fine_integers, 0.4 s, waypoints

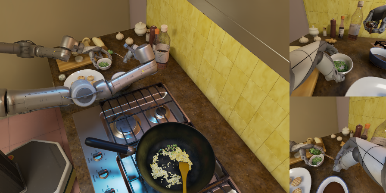R 782 -177 1042, -37 50 -78, 79 61 1, 0, tips 18 40 122, 20 56 124, 7 48 70, -11 46 63. L 714 -30 942, 16 -63 -76, -99 -10 -12, 75, tips 11 -5 134, 26 -100 135, 7 -94 135, -11 -47 60. Camera 285 -993 1814, 40 52 -76, 79 -61 1
78190,-17718,104228,-11038,-22533,-4071,0,1788,3983,12233,1955,5559,12419,695,4804,7045,-1072,4597,6281,71442,-2959,94164,19216,-18107,8289,7544,1116,-524,13397,2622,-9991,13516,682,-9385,13528,-1076,-4663,6031

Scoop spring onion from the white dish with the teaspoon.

77507,-26055,106857,-12149,-22502,-4232,38,1791,4502,12039,2054,4958,12117,683,4826,7004,-1070,4594,6289,71437,-2971,94193,19221,-18111,8287,6062,1212,-2094,13385,2586,-9476,13556,685,-8590,13429,-1074,-4593,6065
